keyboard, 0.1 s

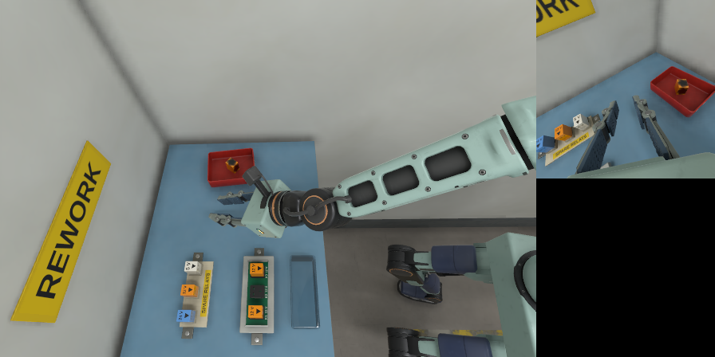R -136 574 252, -74 61 28, 35 0 94, 34. Base. Camera 669, -5 87 50, 100 5 0

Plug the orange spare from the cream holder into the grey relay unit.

> a2 s23 q3
